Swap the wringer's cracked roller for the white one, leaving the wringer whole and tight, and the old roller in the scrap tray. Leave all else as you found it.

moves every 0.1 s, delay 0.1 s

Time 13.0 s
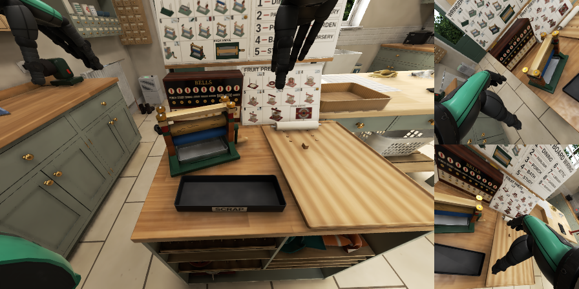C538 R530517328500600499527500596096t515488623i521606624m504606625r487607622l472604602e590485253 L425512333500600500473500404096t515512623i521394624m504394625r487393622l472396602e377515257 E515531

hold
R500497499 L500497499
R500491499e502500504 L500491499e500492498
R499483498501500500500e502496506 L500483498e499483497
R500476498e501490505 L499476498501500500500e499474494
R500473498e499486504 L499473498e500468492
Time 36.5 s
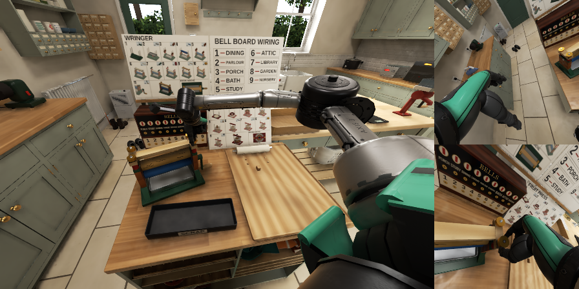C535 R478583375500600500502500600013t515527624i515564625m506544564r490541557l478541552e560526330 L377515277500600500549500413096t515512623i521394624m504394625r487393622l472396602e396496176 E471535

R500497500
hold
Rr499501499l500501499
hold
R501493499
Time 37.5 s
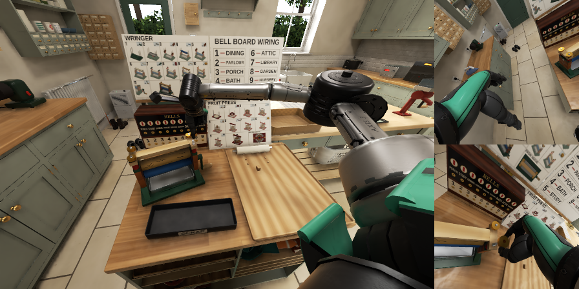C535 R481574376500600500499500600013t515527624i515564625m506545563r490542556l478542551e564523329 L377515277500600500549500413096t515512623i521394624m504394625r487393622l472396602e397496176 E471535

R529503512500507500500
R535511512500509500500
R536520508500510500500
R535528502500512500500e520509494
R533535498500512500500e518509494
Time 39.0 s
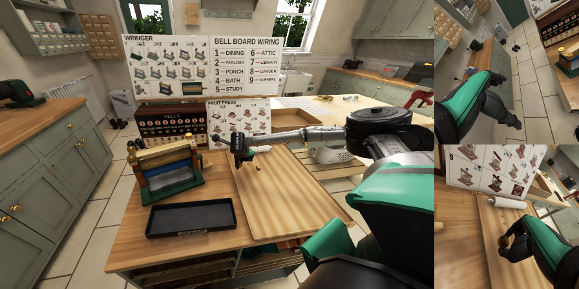C535 R531622377500600500554500584013t515527624i515564625m506545563r490542556l478542551e587538320 L377515277500600500549500413096t515512623i521394624m504394625r487393622l472396602e396496176 E471535

R510535499
R503525500
R500512499t500514496r500501500
hold
R500500499
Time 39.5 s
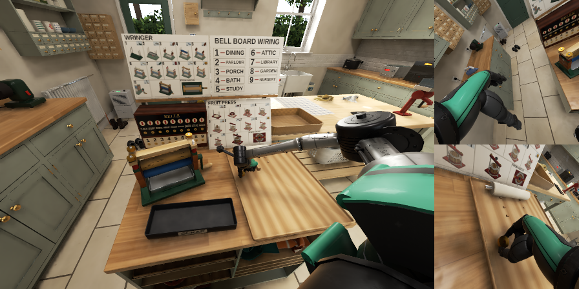C535 R535634376500600500557500582013t515527624i515564625m506545563r490543556l478542551e585542321 L377514277500600500549500413096t515512623i521394624m504394625r487393622l472396602e397496176 E471535

hold
R500501500
R500503500
R500505500
R500505500
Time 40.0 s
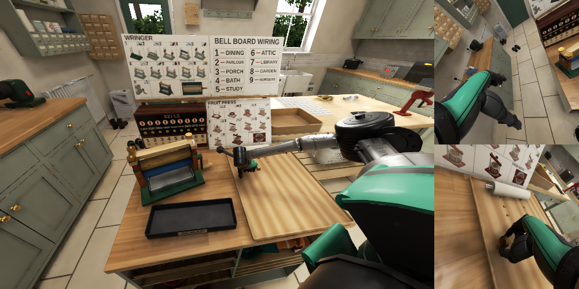C535 R535636376500600500557500582013t514527624i515564625m506545563r490543556l478542551e585543321 L377514277500600500549500413096t515512623i521394624m504394625r487393622l472396602e397496176 E471535

R500505500
R500505500
R500499500
R500499500
hold
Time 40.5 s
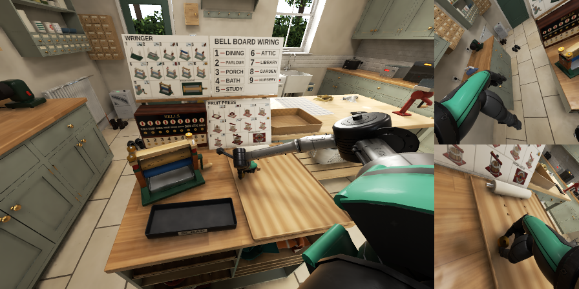C535 R535636377500600500557500582013t514527624i515564625m506545563r490543556l478542551e584543321 L377514277500600500549500413096t515512623i521394624m504394625r487393622l472396602e397496176 E471535

hold
hold
Rt502514497
Rt502509498i502491498
Rt500502500i500498500
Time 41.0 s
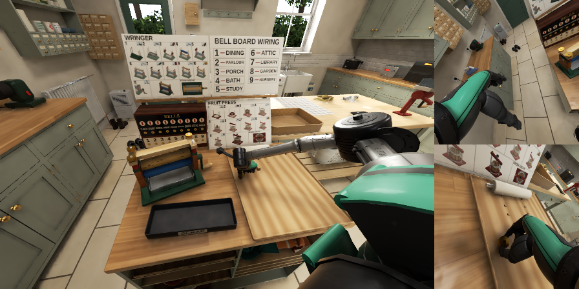C535 R535637377500600500557500582013t514526624i515564625m506545563r490543556l478542551e584543321 L377514277500600500549500413096t515512623i521394624m504394625r487393622l472396602e397496176 E471535

Rt500499500i500501500
Rt500499500i500501500
Rt500498500i500502500
Rt500498500i500502500
Rt500493500i500509500m500500502r500499502l500499501
Rt500489500i500513500m500499506r500500504l501497503
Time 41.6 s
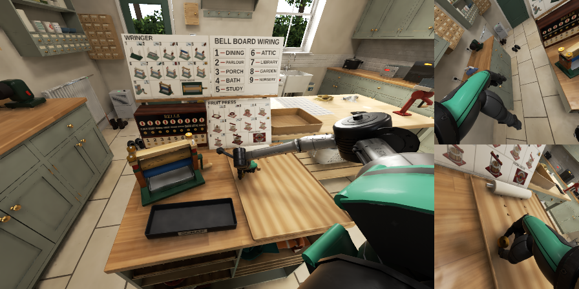C535 R535637377500600500557500582020t514522624i515569626m506545563r490543556l478542551e584543321 L377514277500600500549500413096t515512623i521394624m504394625r487393622l472396602e397496176 E471535

Rt501492500m500498508r500499504l500499504
Rm500499508r500498506l500499503
Rr500498505l501499506
Rm500500503r500499504
hold
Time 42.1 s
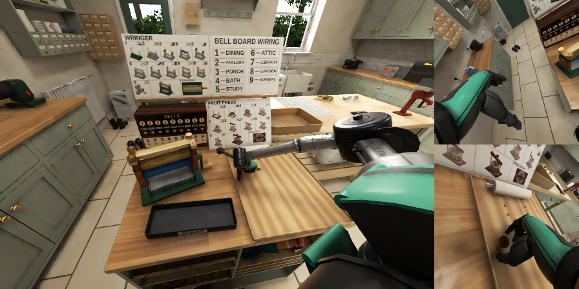C535 R535637377500600500557500582032t515514624i515580626m506544573r490540564l479539557e584543321 L377514277500600500549500413096t515512623i521394624m504394625r487393622l472396602e397496176 E471535

Rr500500502
R500495500
R499482500
R496468501
R489462504500498500500
R480461508500496500500
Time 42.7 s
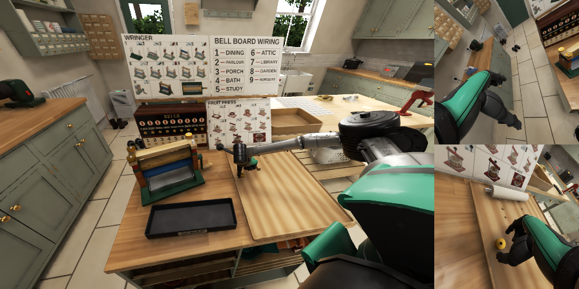C535 R534628377500600500557500582032t515514624i515580626m506543574r490540566l479539559e587540320 L377514277500600500549500413096t515512623i521394624m504394625r487393622l472396602e396496176 E471535

R470461511499494500500
R463461513499493500500
R461462514500493500500
R461462514500492500500
R461461514500492500500e474485511
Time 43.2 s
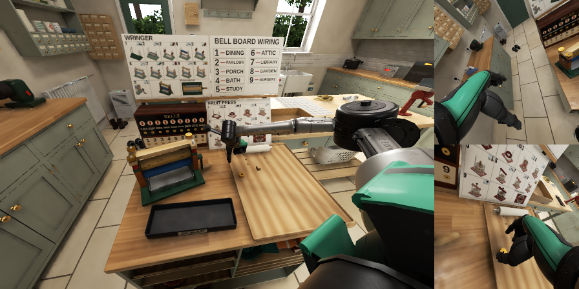C535 R519609382500600500549500587032t515514624i515580626m506543574r490540566l479539559e580536324 L377514277500600500549500413096t515512623i521394624m504394625r487393622l472396602e397496176 E471535

R461461514500492500500
R462461514501493500500
R462462513501493500500
R462462513500492500500
R463466511500492500500
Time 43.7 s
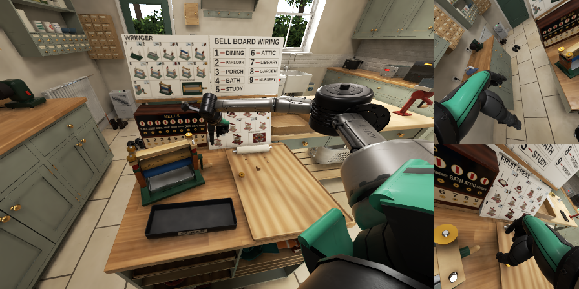C535 R496587391500600500535500594032t515514624i515580626m506543574r490540566l479539559e562527330 L377514277500600500549500413096t515512623i521394624m504394625r487393622l472396602e397496176 E471535

R462472505500493500500
R462480498501494501500
R464489491501494501500
R469496488500495500500
R478502489500497500500
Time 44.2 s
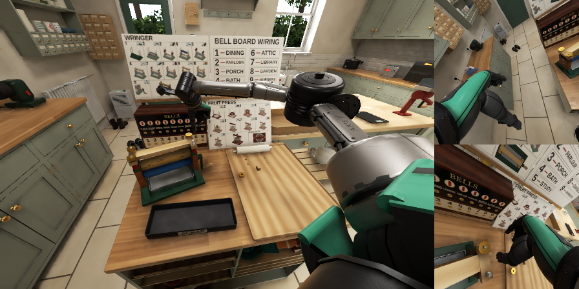C535 R477576390500600500523500597032t515514624i515580626m506543574r490540566l479539559e548524331 L377514277500600500549500413096t515512623i521394624m504394625r487393622l472396602e397496176 E471535

R487504493
R495503497500499501500
R499501499500499500500
hold
hold
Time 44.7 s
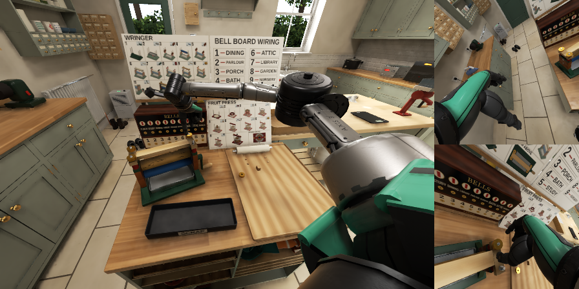C535 R472577388500600500521500598032t515514624i515580626m506543574r490540566l479539559e546525331 L377514277500600500549500413096t515512623i521394624m504394625r487393622l472396602e397496176 E471535

R500499500
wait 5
R501500500
hold
hold
hold
R500508500
R500516499
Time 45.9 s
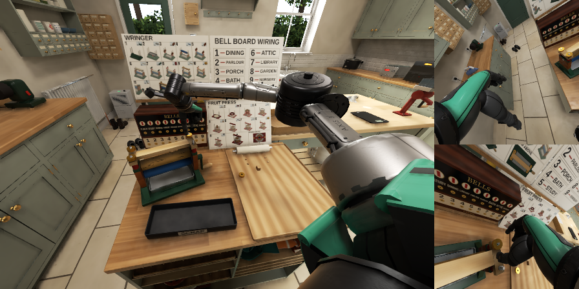C535 R472577388500600500521500598032t515514624i515580626m506543574r490540566l479539559e546525331 L377514277500600500549500413096t515512623i521394624m504394625r487393622l472396602e397496176 E471535

R500518499
R500513499
R498507492
R496502484
R493499485
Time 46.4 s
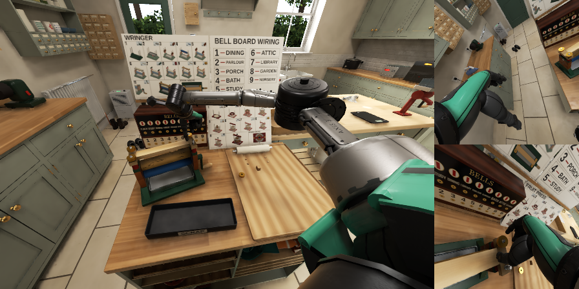C535 R471584386500600500520500598032t515514624i515580626m506543574r490540566l479539559e547527331 L377514277500600500549500413096t515512623i521394624m504394625r487393622l472396602e397496176 E471535

R490499490
R489500493i500496500
R489500493i501492500
R492499491i501489499
R495499488i501487499
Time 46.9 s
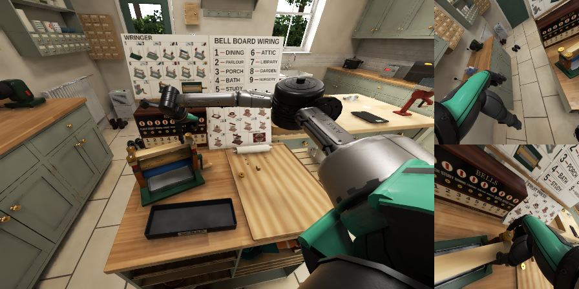C535 R467584382500600500521500598037t515514624i514588625m506543574r490540566l479539559e543527330 L377514277500600500549500413096t515512623i521394624m504394625r487393622l472396602e396496176 E471535

R499499486i501484499
R502498485i501479499
R506498485i500475499
R509498485i499470499
R512498487i499465499
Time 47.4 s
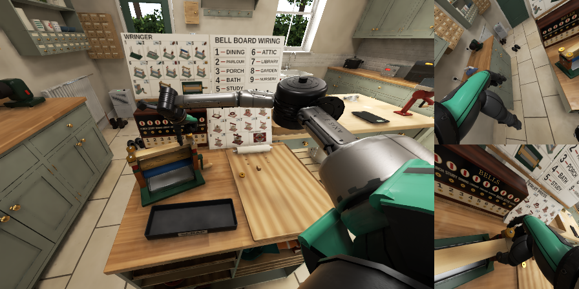C535 R468584378500600500520500598041t515514624i518597624m506543574r490540566l479539559e546526330 L377515277500600500549500413096t515512623i521394624m504394625r487393622l472396602e397496175 E471535

R515499489i498461498
R516499493i498459496
R514500496i497457495
R506499498i501459493
R501498505i500493499
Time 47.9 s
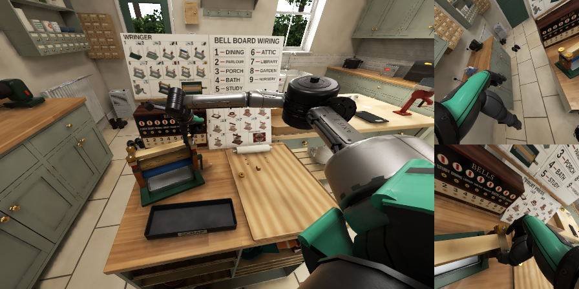C535 R474584378500600500520500598022t515514624i517559621m506543574r490540566l479539559e551526331 L377514277500600500549500413096t515512623i521394624m504394625r487393622l472396602e396496176 E471535

R496500509i498518505
R494501510i498525506
R492501508i499520503
R489500507i500521503
R482501508i500524502
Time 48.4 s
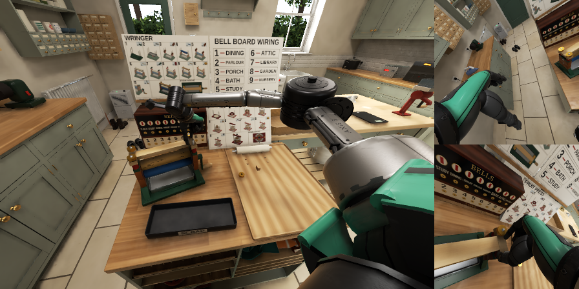C535 R472584381501600499521500598023t515514624i516562623m506543574r490540566l479539559e547527332 L377514277500600500549500413096t515512623i521394624m504394625r487393622l472396602e396496177 E471535

R476502507i500527502
R476502500i501529501
R481504493i502525500
R491503489i503518500
R501501489i505512500e514496500
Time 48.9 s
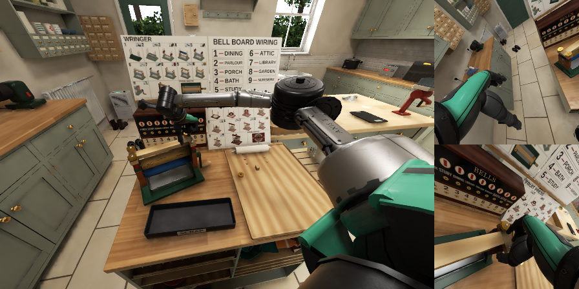C535 R468584379501600500523500597034t515514624i513583625m506543574r490540566l479539559e543527332 L377514277499600500549501413096t515512623i521394624m504394625r487393622l472396602e395496177 E471535

R511500495i506505501e518495499
R518500503i505499501
R516500511i502495501
R508499515i498488500
R496499515i498488500
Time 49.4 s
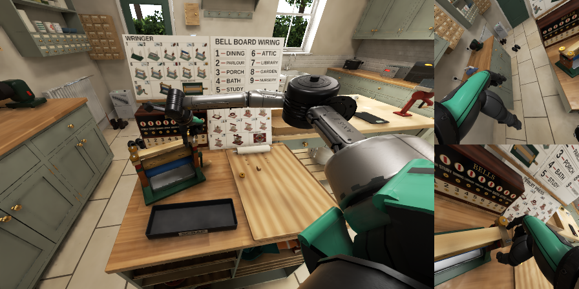C535 R474584379500600500521500598038t515514624i518591626m506543574r490540566l479539559e551526331 L377515277500600500549500413096t515512623i521394624m504394625r487393622l472396602e396496176 E471535

R485500511i498491500
R480499505i499496500
R480499499i500498500
R481499491
R483499485i503496500
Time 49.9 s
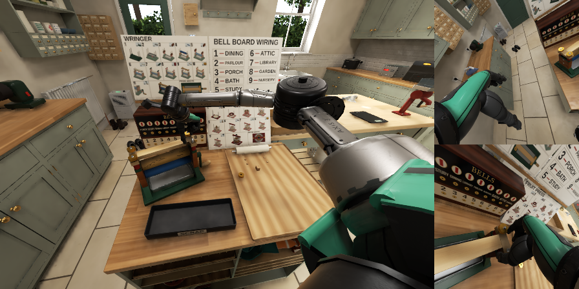C535 R469584382501600499523500597034t515514624i512584625m506543574r490540566l479539559e542527331 L377514277499600500549500413096t515512623i521394624m504394625r487393622l472396602e395496176 E471535

R490499482i504491500
R498499482i505485501
R509499490i505485500
R520499501i501498500
R519499511i499503500
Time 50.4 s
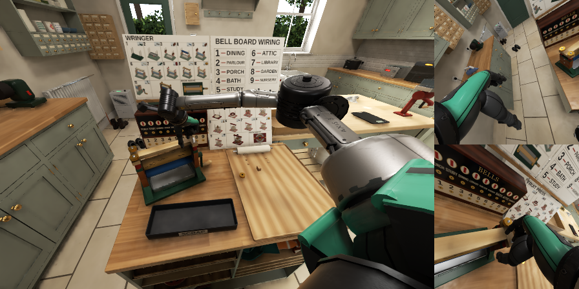C535 R472584376500600500521500598030t515514624i517575625m506543574r490540566l479539559e551526331 L377515277500600500549500413096t515512623i521394624m504394625r487393622l472396602e398496176 E471535

R510500516
R496500516
R483500511i499501500
R478500504
R480499498
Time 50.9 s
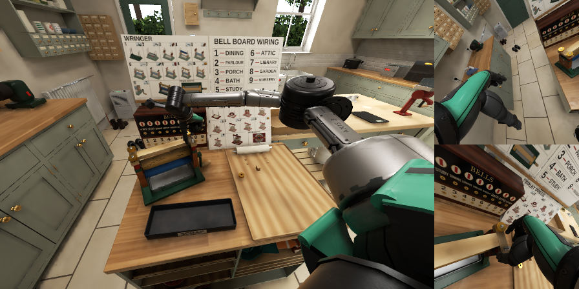C535 R471584382501600499521501598032t515514624i513579625m506543574r490540566l479539559e546527331 L377515277500600500549500413096t515512623i521394624m504394625r487393622l472396602e396496176 E471535

R481499491
R483499486i503496500
R490499482i504492500
R498498482i505486501
R508498490i505486500
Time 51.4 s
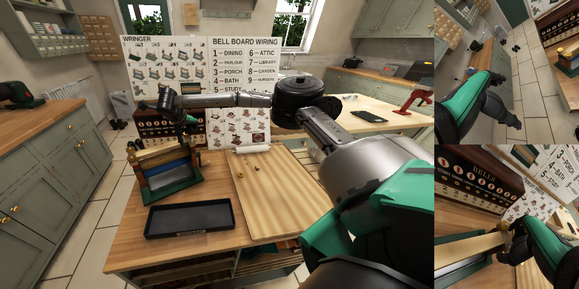C535 R468584378500600500523500597037t515514624i512588625m506543574r490540566l479539559e543526330 L377514277499600500549500413096t515512623i521394624m504394625r487393622l472396602e395496176 E471535

R520499501i501497500
R519500511i499502500
R511500516
R496500516
R484500511i499501500
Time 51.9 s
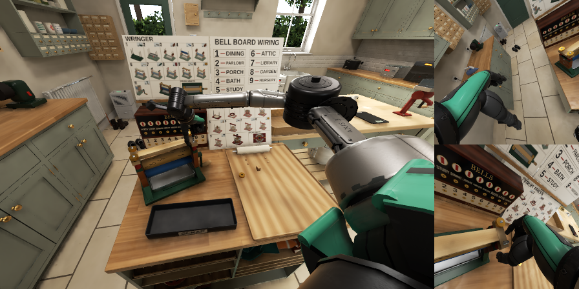C535 R474584380500600500521500598032t515514624i516578625m506543574r490540566l479539559e549526331 L377515277500600500549500413096t515512623i521394624m504394625r487393622l472396602e396496176 E471535

R486500505
hold
Ri502501500
hold
R495500501i503500500
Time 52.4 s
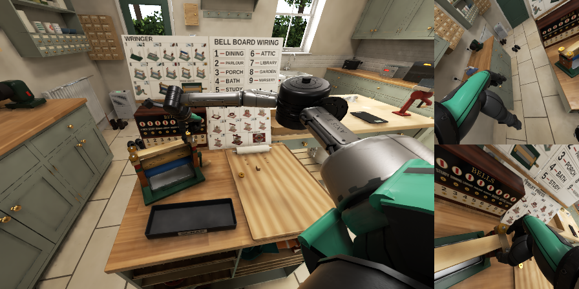C535 R471584383500600500521500598032t515514624i513580625m506543574r490540566l479539559e546527331 L377515277500600500549500413096t515512623i521394624m504394625r487393622l472396602e396496176 E471535

R488500499
R482499496
R481499491i504499501
R483499485
R490499482i506492501
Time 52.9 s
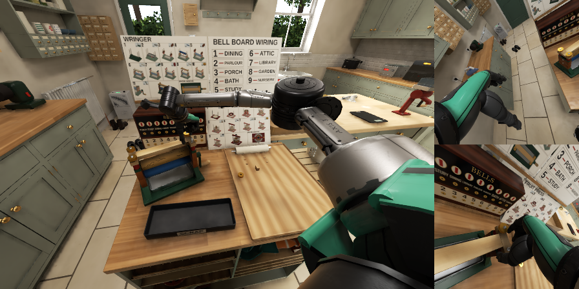C535 R468584382501600500524500597035t515514624i512586625m506543574r490540566l479539559e542527331 L377514277499600500549501413096t515512623i521394624m504394625r487393622l472396602e395496176 E471535

R498499483i507486501
R510499492i505489500
R520499502i499498500
R518499510i497502500
R510500515i497504500
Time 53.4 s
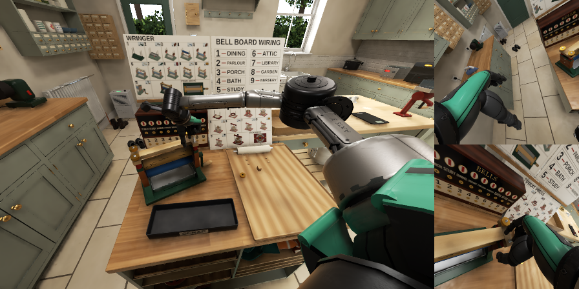C535 R473584377500600500521500598030t515514624i518575626m506543574r490540566l479539559e551526331 L377515277500600500549500413096t515512623i521394624m504394625r487393622l472396602e397496176 E471535

R496500515
R484500512
R478500505
R480499498
R482498490
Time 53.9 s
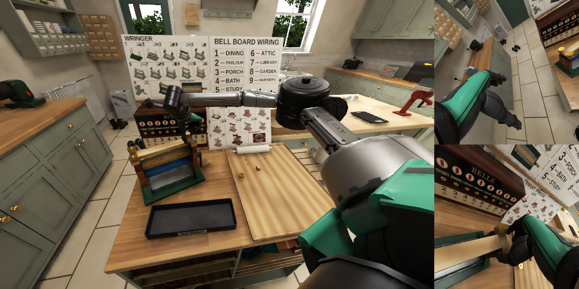C535 R471584383501600499522500598032t515514624i513580625m506543574r490540566l479539559e546527331 L377515277500600500549500413096t515512623i521394624m504394625r487393622l472396602e396496176 E471535

R483499485i503496500
R490499482i504491500
R498498482i505485500
R508498489i505484500
R519499501i501497500
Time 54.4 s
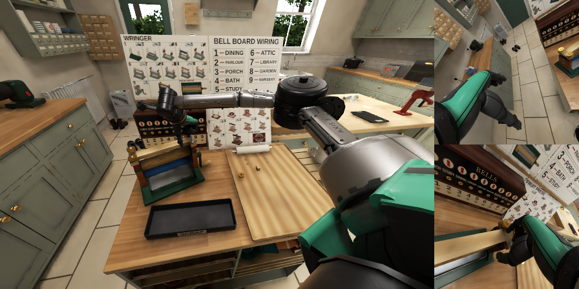C535 R468584376500600500522500598032t515514624i515580625m506543574r490540566l479539559e546526330 L377515277500600500549500413096t515512623i521394624m504394625r487393622l472396602e396496175 E471535

R519499511i499502500
R511500516i498504500
R496500516
R483500511
R478499504
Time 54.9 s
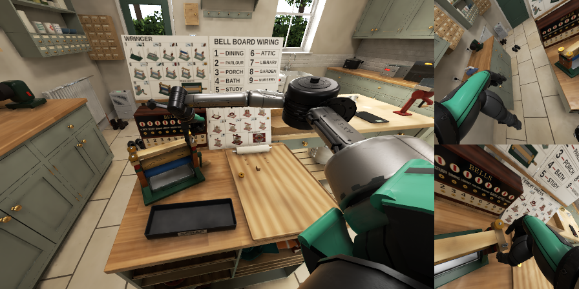C535 R472584382500600499521501598032t515514624i515578625m506543574r490540566l479539559e547527331 L377515277500600500549500413096t515512623i521394624m504394625r487393622l472396602e396496176 E471535

R480499498
R481498491i502500501
R483499486i503497501
R490499483i504492501
R498499483i505488500
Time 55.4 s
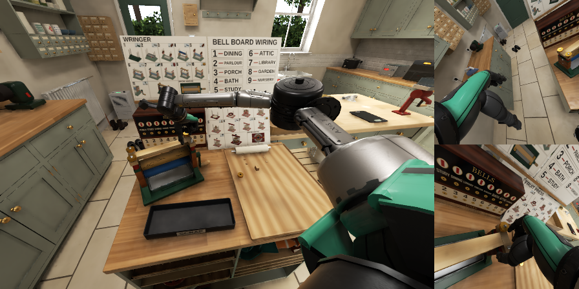C535 R468584379501600500523500597037t515514624i512588625m506543574r490540566l479539559e543527331 L377514277499600500549500413096t515512623i521394624m504394625r487393622l472396602e395496176 E471535

R508499490i505486500
R520499501i500498500
R519499510i499502500
R510499516
R496500516i499502500
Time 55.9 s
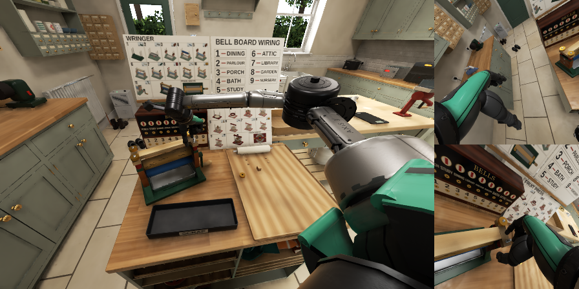C535 R474584379500600500521500598031t515514624i516578626m506543574r490540566l479539559e551527331 L377515277500600500549500413096t515512623i521394624m504394625r487393622l472396602e396496176 E471535

R484500511
R479500504
R480500498
R481499491e488497499
R483499486i503496500e495496500
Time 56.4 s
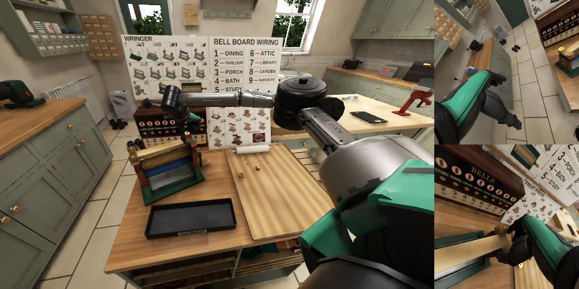C535 R469584382501600499523500597034t515514624i512584625m506543574r490540566l479539559e543527331 L377514277500600500549500413096t515512623i521394624m504394625r487393622l472396602e395496176 E471535

R490499483i504492500e505494499
R498499483i505486500e514497500
R509498490i505488500
R520499501i500498500
R519499511i499502500
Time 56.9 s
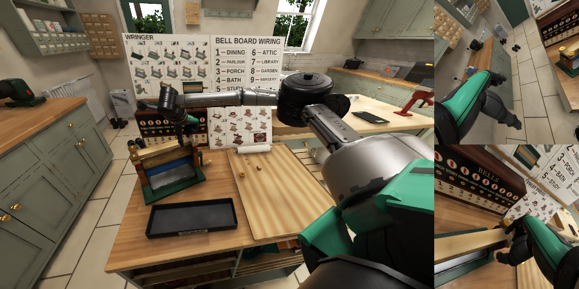C535 R472583376500600500521500598030t515514624i517576625m506543574r490540566l479539559e552525331 L377515277500600500549500413096t515512623i521394624m504394625r487393622l472396602e398496176 E471535

R511500516i498504500
R496501515
R485501513
R488501516
R498501520
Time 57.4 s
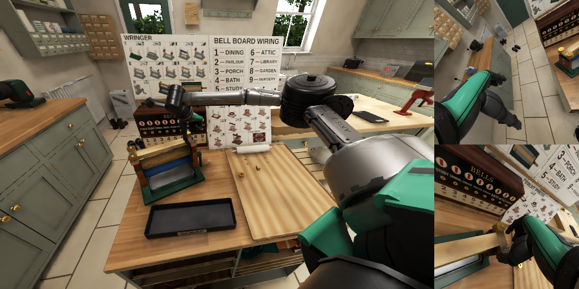C535 R472584383500600499521501598032t515514624i514579625m506543574r490540566l479539559e547526331 L377514277500600500549500413096t515512623i521394624m504394625r487393622l472396602e396496176 E471535

R501500514
R501500506
hold
hold
Rt500503500i500497500
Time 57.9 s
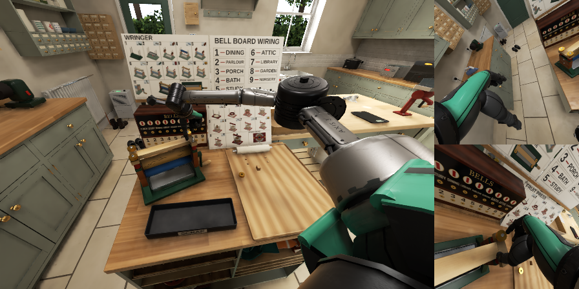C535 R472584388500600500521500598032t515514624i515580625m506543574r490540566l479539559e546526331 L377514277500600500549500413096t515512623i521394624m504394625r487393622l472396602e397496176 E471535

Rt500505500i500495500
Rt500505500
Rt500505500i500496500
Rt500504500i500496500
Rt500504500i500496500
